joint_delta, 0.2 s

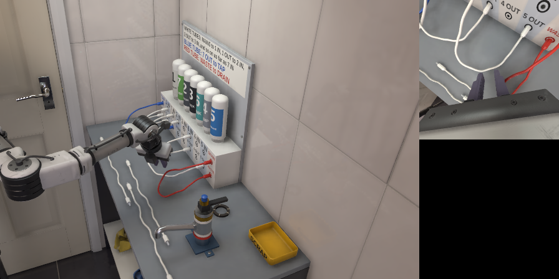R joints 78 87 -89 102 98 -66 -25, 764 -156 98, 32 33 -89, 73 -69 0, 23. Torso joints 647. Base. Camera 421 -1169 856, 40 75 -52, 90 -44 5

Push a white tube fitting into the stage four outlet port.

R539485510530558442333500 B500500500
